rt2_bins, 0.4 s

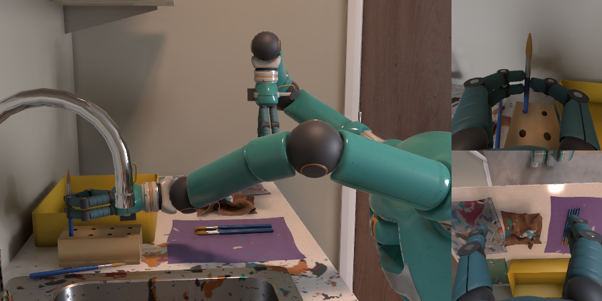R 386 -209 176, -1 0 -100, 0 100 0, 126, tips 0 -75 146, 12 74 147, -12 74 147. L 832 111 120, 100 6 -2, 6 -100 0, 5, tips 0 12 129, 12 -10 130, -12 -10 130. Base. Camera 637 1159 412, -11 -98 -18, -99 11 -1

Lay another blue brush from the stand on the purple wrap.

0 128 128 128 128 128 128 0 128 128 128 128 128 128 128 128 128 127 128 141 128 128 128 252 128 128 128 128 128 128 128 128 128 128 128 128
